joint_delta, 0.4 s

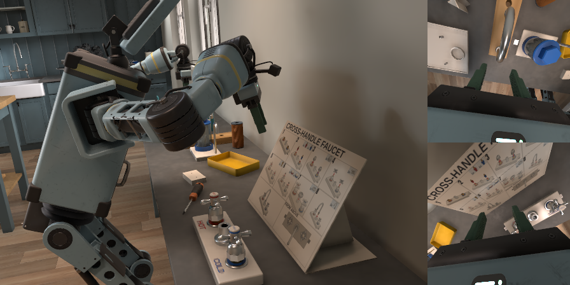R joints 125 67 -75 117 89 -103 71, 466 -354 307, 29 -7 -96, -39 -92 -5, 56. L joints 124 84 -80 98 -86 109 -168, 408 537 266, 0 0 -100, -4 -100 0, 50. Torso joints 423. Base. Camera 117 -1303 570, 21 93 -29, 97 -24 -7

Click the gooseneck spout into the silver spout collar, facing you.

L450529479539490429510500 B500500500
